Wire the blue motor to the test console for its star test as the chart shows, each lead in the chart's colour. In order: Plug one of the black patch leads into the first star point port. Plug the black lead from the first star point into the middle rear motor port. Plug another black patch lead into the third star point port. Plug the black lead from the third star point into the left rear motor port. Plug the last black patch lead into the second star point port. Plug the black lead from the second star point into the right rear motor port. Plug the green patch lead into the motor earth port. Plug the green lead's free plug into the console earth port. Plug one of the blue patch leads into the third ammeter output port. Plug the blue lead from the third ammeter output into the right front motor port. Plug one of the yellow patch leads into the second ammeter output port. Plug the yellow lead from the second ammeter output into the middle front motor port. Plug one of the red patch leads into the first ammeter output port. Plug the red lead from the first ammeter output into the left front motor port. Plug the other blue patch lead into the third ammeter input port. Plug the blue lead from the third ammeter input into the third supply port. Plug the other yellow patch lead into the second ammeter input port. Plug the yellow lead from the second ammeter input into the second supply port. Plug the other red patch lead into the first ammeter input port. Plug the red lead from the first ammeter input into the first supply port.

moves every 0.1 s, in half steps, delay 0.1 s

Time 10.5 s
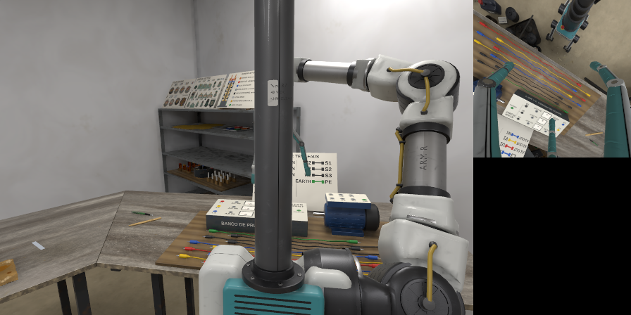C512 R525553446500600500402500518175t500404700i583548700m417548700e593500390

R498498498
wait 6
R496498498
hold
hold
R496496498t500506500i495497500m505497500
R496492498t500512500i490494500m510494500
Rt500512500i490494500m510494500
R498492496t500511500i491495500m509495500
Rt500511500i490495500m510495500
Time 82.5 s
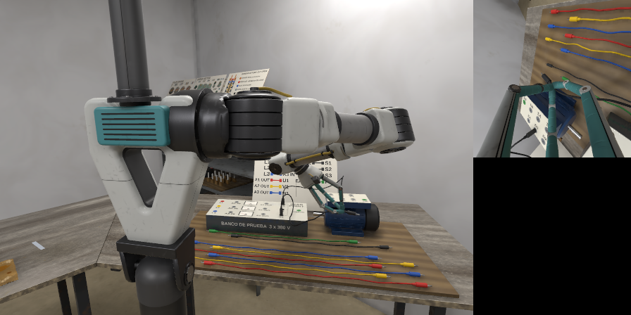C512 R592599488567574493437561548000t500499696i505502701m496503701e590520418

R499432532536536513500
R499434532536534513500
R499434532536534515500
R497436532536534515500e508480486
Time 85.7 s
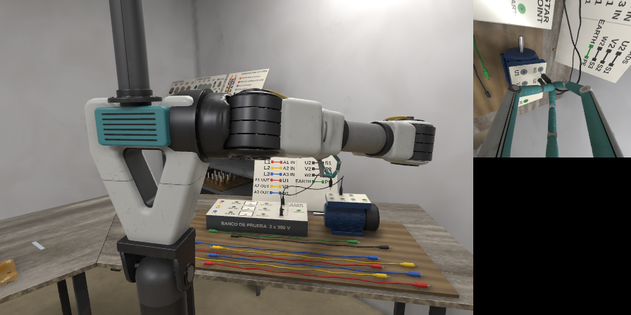C512 R595582526542578546548438562000t500499696i505502701m496503701e594527406

hold
R496496498
hold
hold
hold
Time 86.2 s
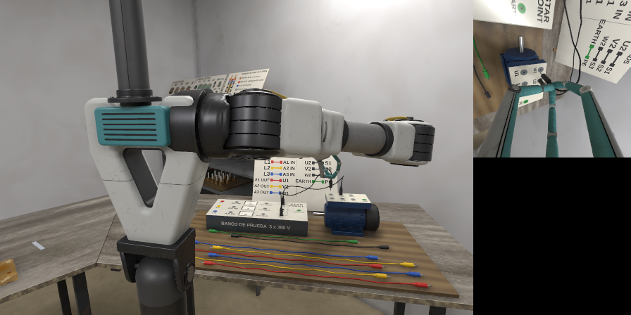C512 R595582526542578546548438562000t500499696i505502701m496503701e594527407

R494502504e500494502
R494508508
R494512510
R496512508
R502512504
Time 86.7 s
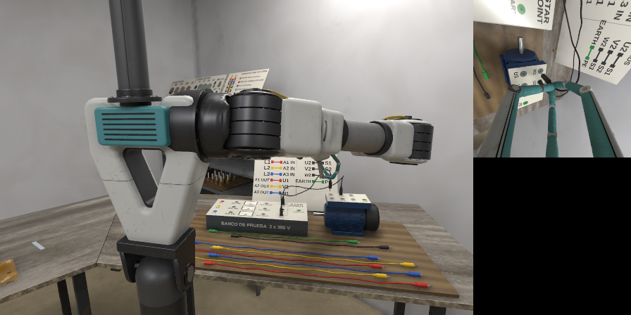C512 R594584527542578546548438562000t500499696i505502701m496503701e594527408

R506512502
R508512502
R508512502
R500512500
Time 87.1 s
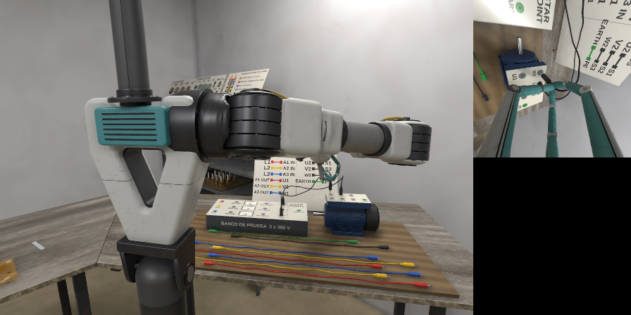C512 R596586528542578546548438562000t500499696i505502701m496503701e594528408

R492512496
R488508494
R490504494
hold
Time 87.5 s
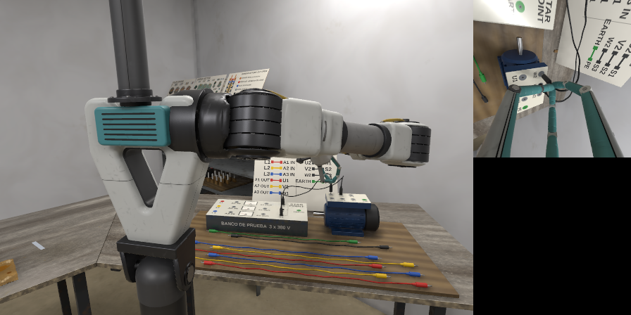C512 R595588528542578546548438562000t500499696i505502701m496503701e593529408

hold
hold
R498510494t500531484i452473466m547472466
R498520492t500533483i450472464m549471464
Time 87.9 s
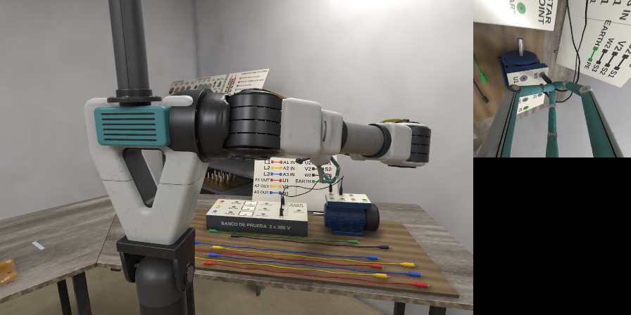C512 R595588528542578546548438562000t500499696i505502701m496503701e593529408

R498528490t500533482i449471463
R496532490m549470463
R496532492
R496532494t500532483
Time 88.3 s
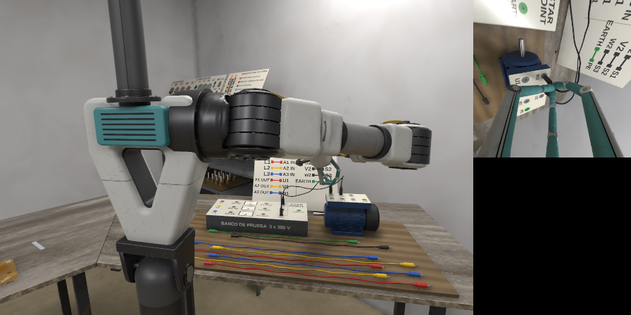C512 R595590527542578547548437561000t500501695i505503701m496504700e594530407

R498530496t500531484i451471465m548471465
Rt500529485i452471466m547471467
Rt500524489i458474473m541474473
R498522496t500519492i464477478m535477478
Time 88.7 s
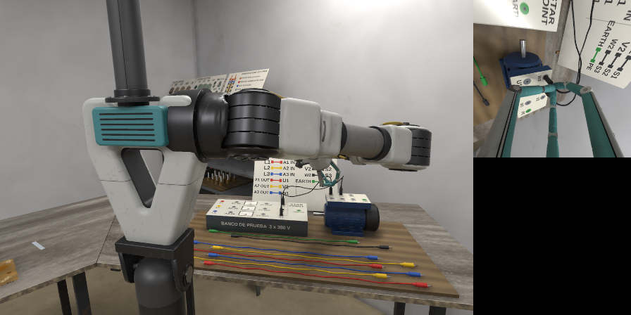C512 R595591527543577547548437561000t500502695i504505701m496505700e593531407

Rt500515493i468478481m531479481
Rt500516493i467477480m533478480
hold
Rt500511496i473481485m526481485
Rt500506499i480485490m520485490
Rt500500501i487489494m513489494
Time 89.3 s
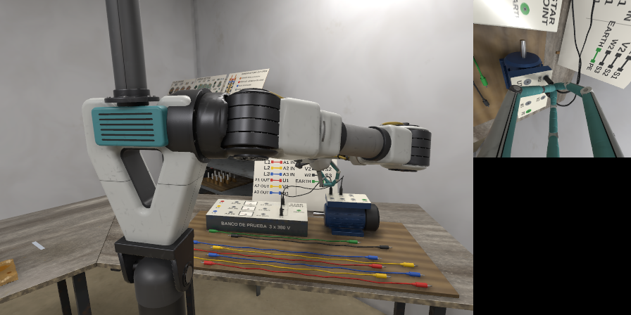C512 R595592527543577547548437561000t500502696i504506701m496507701e593531407

R500518496t500499501i489489494m511489494
R500508498
R502498500
R504490502i488489495m511489495
R504486502
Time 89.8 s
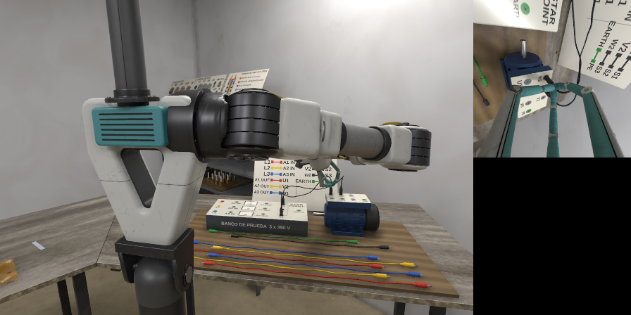C512 R595591527542578547548437561000t500500697i504506701m496506701e593530407

R502490500t500498501i493493496m507493496
R500496500t500492502i501499498m499499498
Rt500488502i506504498m493503498
R498496496t500496502i501502499m498501499
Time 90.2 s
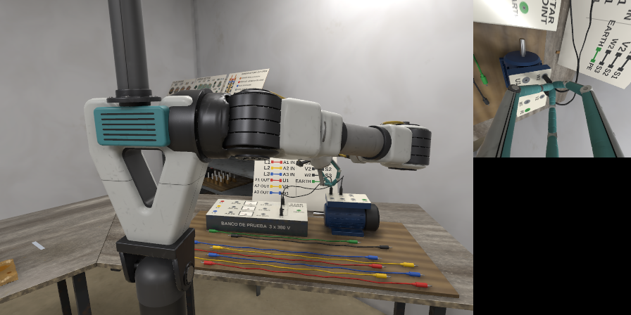C512 R595591527542578546548438562001t500493698i507502700m495504700e593530407

R490482488t500495500i505504500m492504500
R482464478t500493500i507504500m488506501
R465440465500502502500m489506501
R451426455498504506500m496502500e512468484
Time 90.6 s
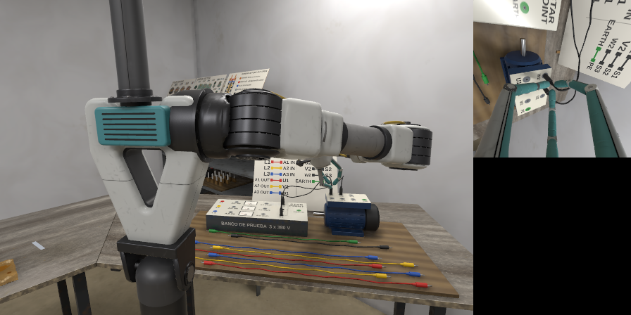C512 R594588526542578546548438562021t500483699i514508699m485509699e594529406

R437424451496512518500m501500500
R431432452495518528500
R423454458493524536500
R419478464491526540500
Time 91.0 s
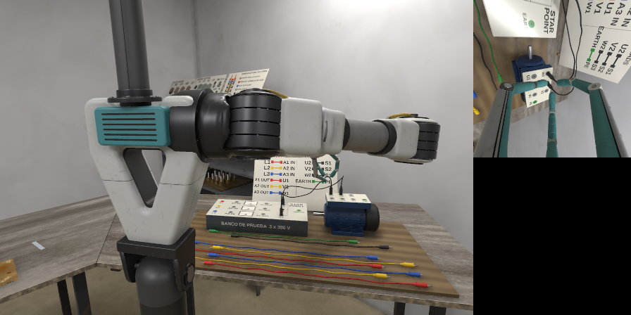C512 R585578518537583542558444559025t500481699i516509699m484510699e595524405

R417500472491528542500
R419514476491528542500
R424524480491528542500
R426532484491526542500
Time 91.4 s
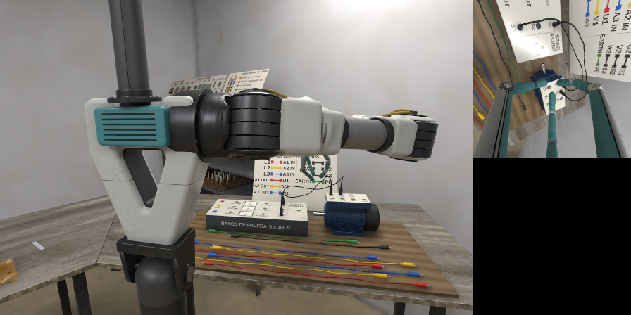C512 R572578513523591534577461551025t500481699i516509699m484510699e594524407

R430534486491526542500e496510506
R432536488493526542500
R436534487493528542500
R436536485493528542500
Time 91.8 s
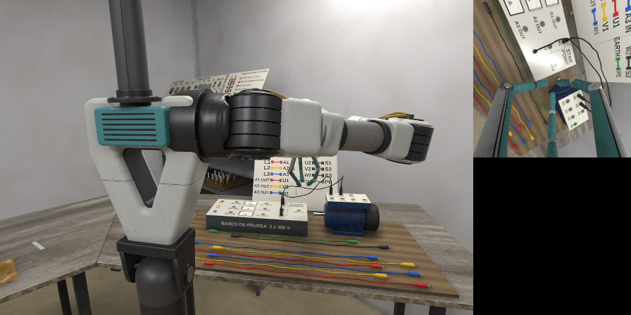C512 R560584511506596527590483540025t500481699i516509699m484510699e594526408

R436536487491528542500
R436536487491528542500
R436536487491526542500
R436534487493526542500
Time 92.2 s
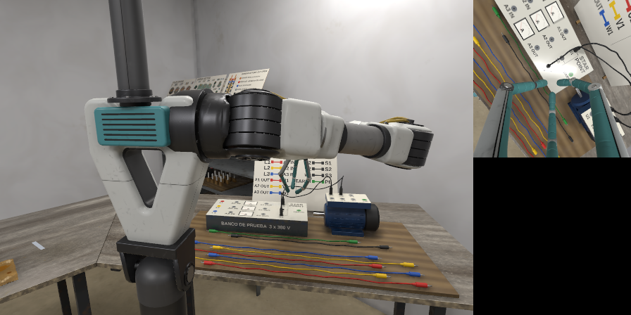C512 R548591509486596523597508524025t500481699i516509699m484510699e593530408

R436534485493526542500
R436534483493528542500
R434534483493528542500
R432536484493528542500
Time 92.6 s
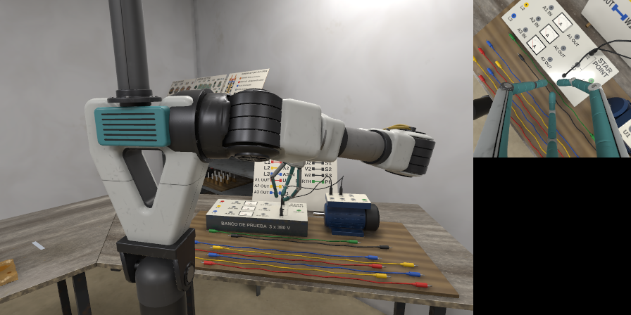C512 R538596507470593522595528511025t500481699i516509699m484510699e594534404

R432536484493528542500e503524472
R432538484493526542500
R432542482493526542500
R430546482493526542500
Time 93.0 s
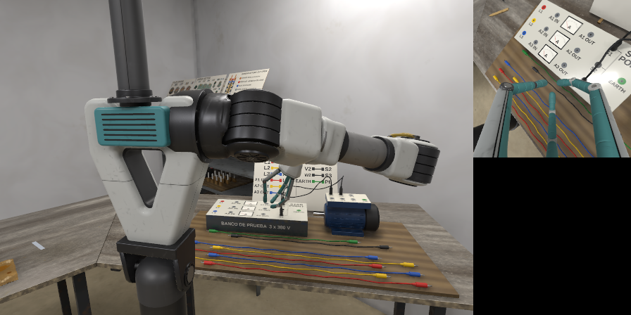C512 R527601505453585525587549496025t500481699i516509699m484510699e594538400

R432552484493528542500
R432558484493528542500
R434566485493528542500
R438574487493526540500
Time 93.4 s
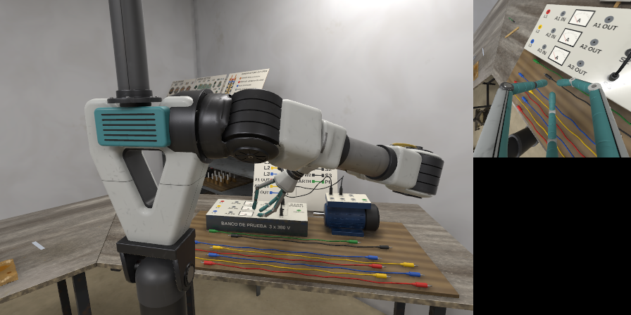C512 R516609503439573529572567482025t500481699i516509699m484510699e593545396

R446578491495520532500
R456578497496514520500
R466568499
R476556501
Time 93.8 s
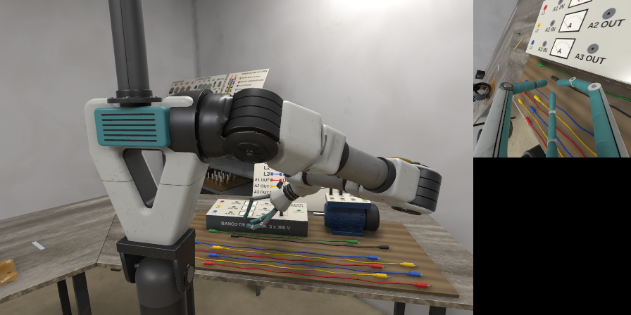C512 R507621502431563534557577473025t500481699i516509699m484510699e590553394

R486534500
R492518498
R496504498500500500500
hold
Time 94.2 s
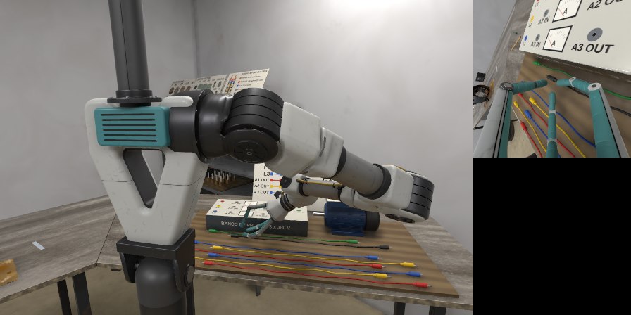C512 R505627502430563535556578472025t500481699i516509699m484510699e589555395

hold
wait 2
R490504510t500504500i496498500m503498500
R482512520500498500500t500505498i494497498m506496498
R479520524500496500500t500501500i499500500m501499500e483514530
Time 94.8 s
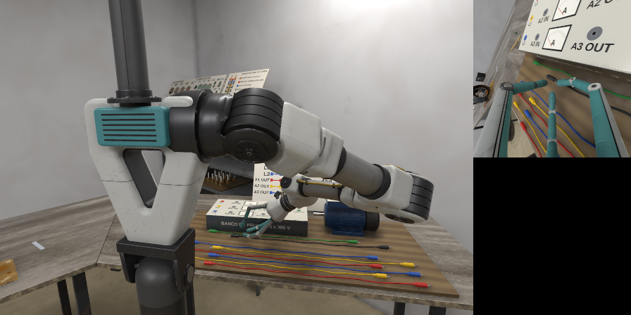C512 R505627503430563535556578472020t500484699i514508699m486508699e588556396

R480524520t500502500i498499500m502499500
R488526512t500509498i490494497m511494497
R492524504t500501500i499499500m502499500
R496524500t500497501i503502501m497502501
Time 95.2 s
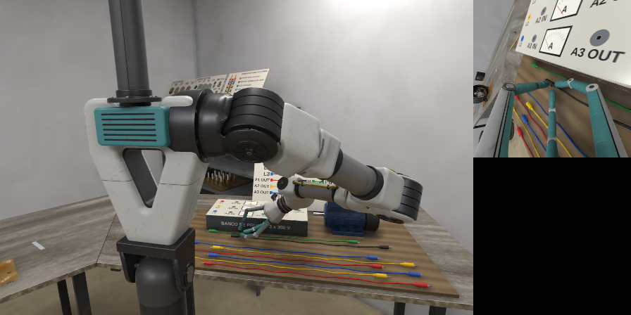C512 R502631506430563533557578473003t500491698i507504697m494504697e585558400

R498520498i506504503
hold
R498506498
Rm499502501
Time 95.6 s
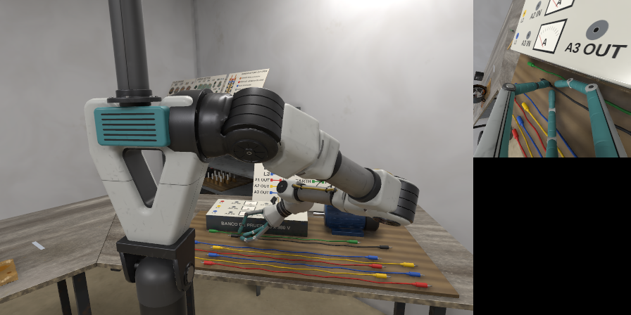C512 R502634506430563533557578473014t500486699i511505699m489506699e585560400

Rt500502500i499501501m501501501
Rt500504500i496500501m503500501
Ri496499501m504500501
Rt500504500i495499500m504500500
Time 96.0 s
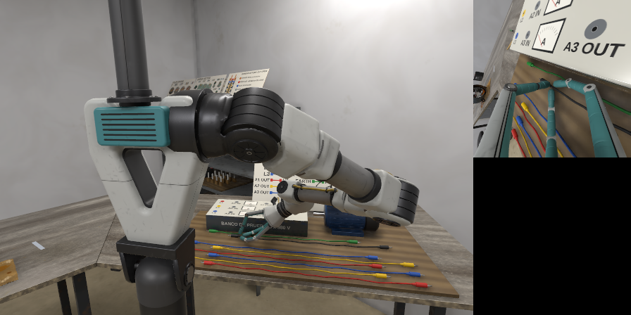C512 R502634506430563533557578473007t500489699i508503699m491503699e585560400

Rt500504500i495499500m505499500
Rt500504500i495499500
Rt500504500i495499500m505499500
Rt500505500i494498500m506499500
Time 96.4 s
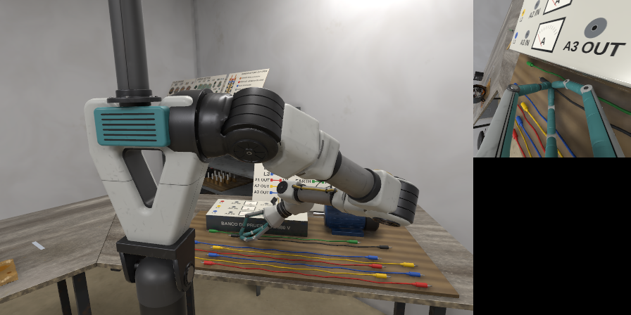C512 R502634506430563533557578473002t500493700i506502700m492502700e585560400

Rt500505500i493498499
Rt500507499m508498499
Rt500508499m504500499
Rt500508497i489496496m510496496
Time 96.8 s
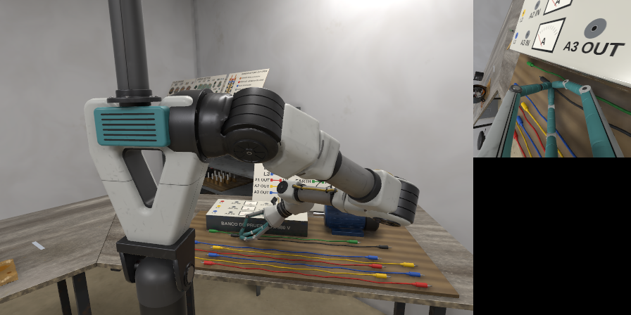C512 R502634506430563533556578473000t500494701i506502701m493502701e585560400

Rt500516493i479490490m520490490
Rt500523489i470484484m530485485
R496500498m530484485
R496494498t500517493i478487490m523488490
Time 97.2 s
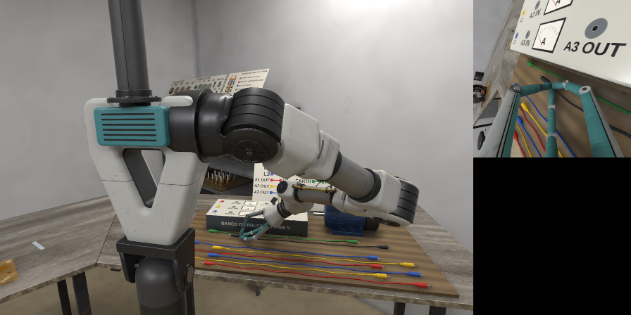C512 R502634506430563533556578473000t500495700i504502701m494502701e585560400

R496486498t500512496i485491494m516492494
R496468498t500510497i487493495m514493495
R498448500t500511496i486492494m515493494
R498424500t500511496i484491493m516492493
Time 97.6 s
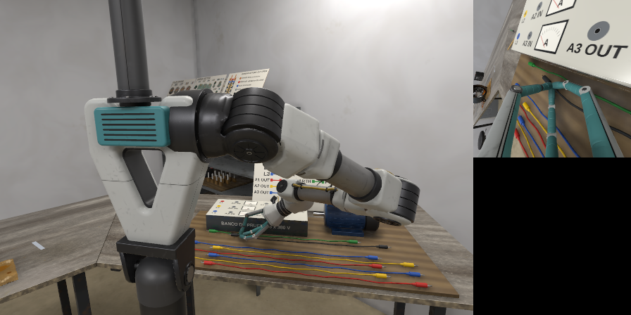C512 R502630506430563533557578473000t500496700i504503701m494503701e585558400

R498412498t500512495i483490492m518491492
R498428498t500514494i481489491m519490491
R496454498t500515494i480488490m520489490
Rt500515494i479487490m522488490
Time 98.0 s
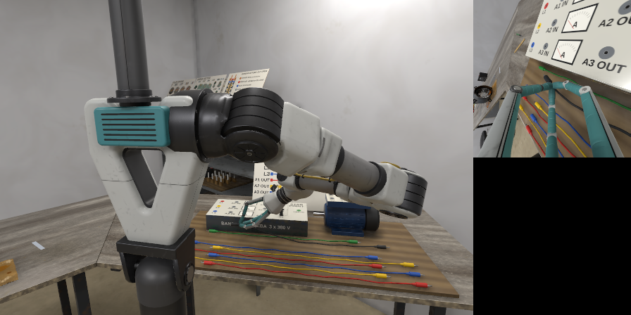C512 R502619506430563533557578473000t500496700i504503701m494503701e588554399

Rt500516493i477486489m523487489
Rt500517493i476486488m524486488
Rt500519492i475485487m525486487
Rt500520491i474484486m527485486
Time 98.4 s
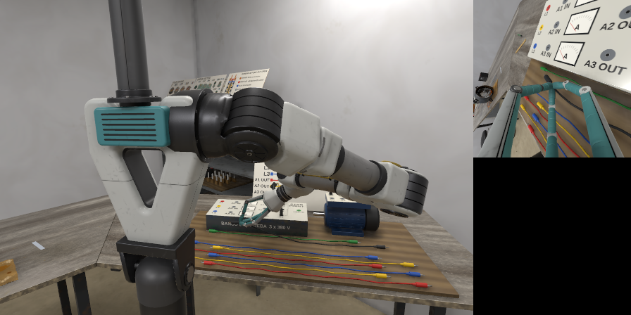C512 R502619506430563533557578473000t500496700i504503701m494503701e588554399

Rt500521491i472483485m528484486
Rt500522490i471483484m529483484
Ri470482483m530483484
R500490500502496498500t500524489i469481482m532482483
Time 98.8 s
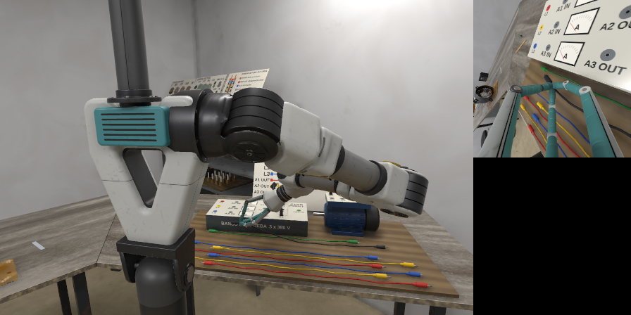C512 R502619506430563533557578473000t500497700i504503701m494503701e588554399

R504468504506490494500i467480481m533481482
R512446512512482488500t500526488i466480480m534480481
R520432518518474482500t500527487i465479479m535480479
R531432523522468478500t500527487i464478478m536480479e507462530
